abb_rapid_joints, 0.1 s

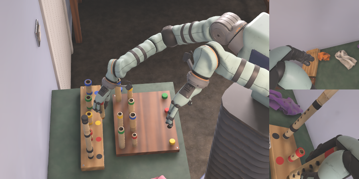R joints 1 54 2 85 70 -56 12, 442 -528 148, 8 -1 -100, 100 -5 8, 15, tips 13 23 104, 20 51 106, 6 51 106. L joints 122 23 -75 63 119 -107 100, 504 -79 596, 0 0 -100, -100 0 0, 81, tips 13 10 103, 18 -89 104, 3 -90 105. Torso joints 410. Base. Camera 1174 382 1668, -46 -45 -77, -69 73 -1
T_ROB_R: MoveAbsJ [1.1,54.3,2.4,85.4,70.5,-56.0,12.3], vmax, fine, tool0;
T_ROB_R: g_MoveTo 15.0;
T_ROB_R: Set_thumb [13.1,23.4,104.4];
T_ROB_R: Set_index [20.0,50.8,105.5];
T_ROB_R: Set_middle [5.7,51.0,105.7];
T_ROB_L: MoveAbsJ [121.8,23.1,-74.7,62.6,118.8,-107.3,100.2], vmax, fine, tool0;
T_ROB_L: g_MoveTo 80.6;
T_ROB_L: Set_thumb [12.7,10.3,103.3];
T_ROB_L: Set_index [17.8,-89.0,104.3];
T_ROB_L: Set_middle [3.4,-89.5,105.2];
Set_torso [409.7];
Set_base [0.0,0.0,0.0];

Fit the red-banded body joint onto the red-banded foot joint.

T_ROB_R: MoveAbsJ [12.2,54.3,-1.2,78.6,70.7,-60.1,14.2], vmax, fine, tool0;
T_ROB_R: g_MoveTo 0.2;
T_ROB_R: Set_thumb [14.1,38.9,99.5];
T_ROB_R: Set_index [18.7,43.9,103.1];
T_ROB_R: Set_middle [5.1,42.0,101.6];
T_ROB_L: MoveAbsJ [121.8,23.3,-74.7,63.0,119.0,-107.3,100.4], vmax, fine, tool0;
Set_base [0.1,-0.1,0.0];
